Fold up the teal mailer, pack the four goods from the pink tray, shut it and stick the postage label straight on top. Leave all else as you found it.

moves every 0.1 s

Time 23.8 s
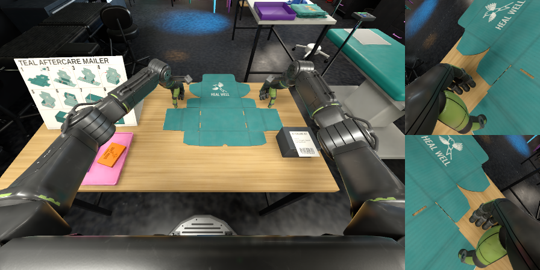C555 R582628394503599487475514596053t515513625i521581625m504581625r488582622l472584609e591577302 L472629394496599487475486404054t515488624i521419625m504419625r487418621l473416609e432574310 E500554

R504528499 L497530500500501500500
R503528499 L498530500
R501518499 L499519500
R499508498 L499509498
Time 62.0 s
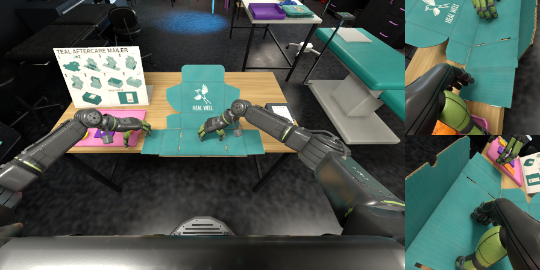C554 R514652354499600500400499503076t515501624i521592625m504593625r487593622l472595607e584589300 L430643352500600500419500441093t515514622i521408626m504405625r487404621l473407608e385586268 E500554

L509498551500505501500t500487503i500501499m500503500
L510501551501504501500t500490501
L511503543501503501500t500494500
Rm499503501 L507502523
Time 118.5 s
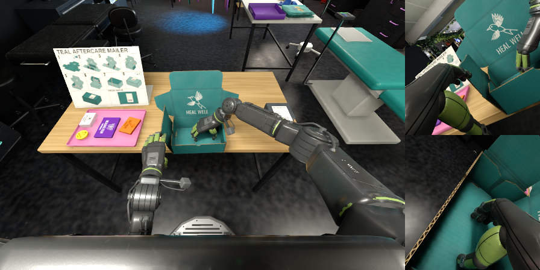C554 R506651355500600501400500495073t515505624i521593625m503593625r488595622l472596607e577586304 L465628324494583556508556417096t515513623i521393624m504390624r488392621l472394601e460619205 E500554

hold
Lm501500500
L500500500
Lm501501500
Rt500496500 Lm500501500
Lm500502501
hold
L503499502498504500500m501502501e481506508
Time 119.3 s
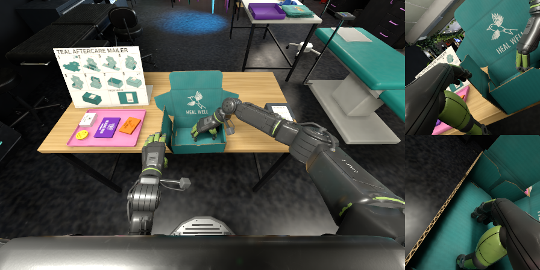C554 R506652355500600501400500495074t515504625i521594625m503593624r488595622l472596607e577586304 L465629324495583555507556417096t515513623i521393623m504391625r487392621l472394601e460619205 E500554

L507497506496512500500e449513523
L509496509493516500500m501501500e430514538
L511499508490516500500e434509545
L510501506489516501500e449503544
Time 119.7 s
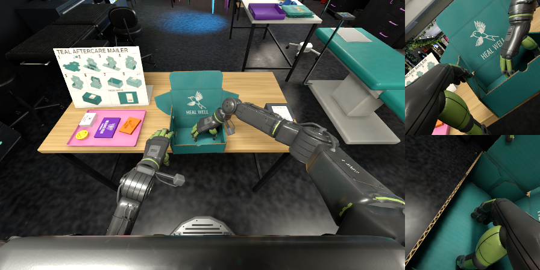C554 R506652355500600501400500495076t515502625i521594625m503592624r488595622l472596607e577586304 L470628327506589546488546412096t515513623i522393623m503393625r487392621l472394601e436624218 E500554

L507503507489517503500e458498542
L505504510490517503500i498500500m503500500e462494542
L503506513490517503500i496499500m504500500e465491542
L502508514489518503500m506500501e468489542
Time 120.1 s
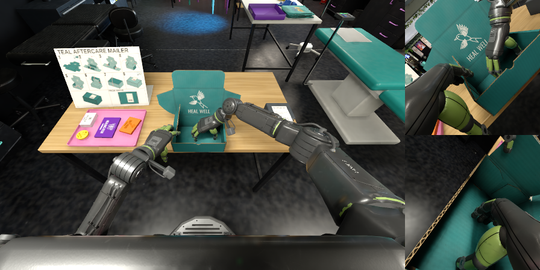C554 R507652356499600501400499496079t514500624i520594625m503592624r488595622l472596607e577586305 L471628331510594534465535413096t515513623i526393624m496393623r485392621l472394601e420622236 E500554

L502510514488519503500m508500502
L501512515488519503500i492500500m510500503
L500513517489519504500i490498499m512502503
L499510518490519504500i490494497m512506503
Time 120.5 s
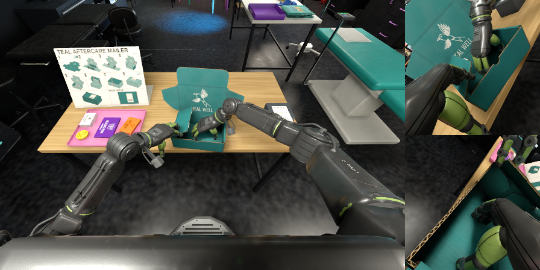C554 R507652356499600501400499496080t513499624i520594625m502593624r488595622l472596607e578586304 L470631335511597521444524420096t515513623i526401626m497386623r486392621l472394601e409616251 E500554

L498507518492519504500i489490496m512508503
L498507517492518504500i488487495m513509504
L500509517492519505500i487485494m514510505
L501511518491520505500i486483493m515511506
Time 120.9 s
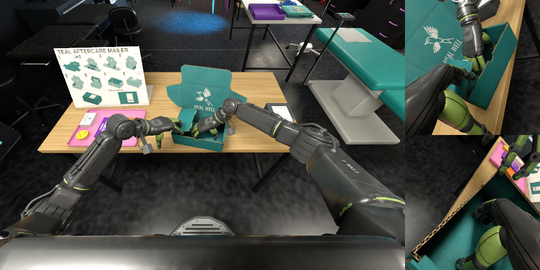C554 R507652356499600501400499496080t514499624i520594625m502593624r488595622l472596607e578586305 L468632343508599512422514439096t515513623i527403627m496389620r486393621l472394601e405609264 E500554

L502512518491520505500i484482492m516511508
L502512518492520505500i483480491m517512509
L502512518492520505500i481478490m518513510
L502513517491521505500i480477489m520514511
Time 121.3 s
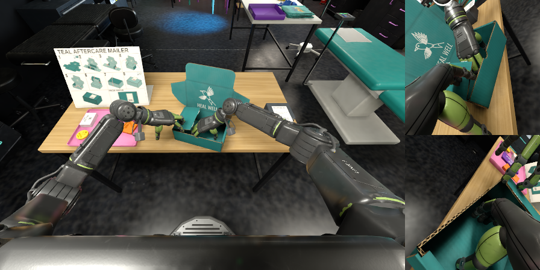C554 R507652356499600501400499496080t514499624i520594625m502593624r488595622l472596607e578586305 L467632351506599510408509462096t515514623i528402626m496391618r486394621l472394601e406604276 E500554

L502514517491521505500i478476488m520515512
L502515517491521506500i476475486m521516512
L502516517490520507500i474475485m522515513
L502516513489516507500i472474485m521517514
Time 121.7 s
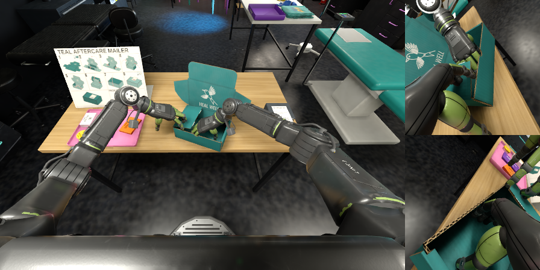C554 R507652356499600501400499496080t514499624i520595625m503593624r488595622l472596607e578586305 L466632358504599510401506487096t515513623i530401625m497393618r486394621l472394601e412598288 E500554

Li471473484m520517514r502498500
L504512503i486490493m511510505
L501507500495500503500i503513508m508504501
Li506517510m506502500
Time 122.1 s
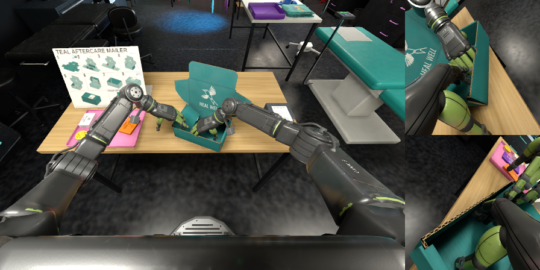C555 R506652354499600500400499495080t516499624i521595625m504594624r488595622l472596607e577586303 L466636358502600501400502493096t515513623i518378616m511402631r488392621l472394601e415596291 E500554

Li503515508m503503498
L501503498t500488502i500520506m493505495r500513501l501510505
L501504499i499517504m491504495
L500504500i499510501m492504496r500512500l500507503
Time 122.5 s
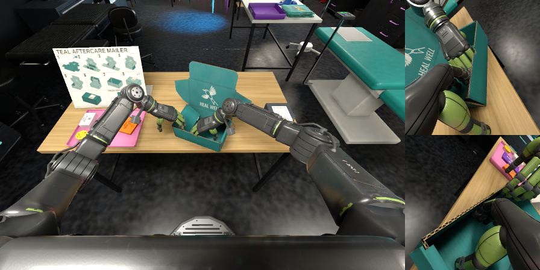C555 R506652355499600501400499495080t515499624i520595625m504594624r488595622l472596607e577586304 L466637358501600500400501493086t515503625i522401625m506403626r488403622l472403606e415596291 E500554

L499505500t500488500i500513500m495508499r500511500l500501501
L499506500t500489500i500513501m498511500r500512500l500508503
L498506499t500490499i500514500m499500500r499500500l500520503
L497506499t500490500i500514501
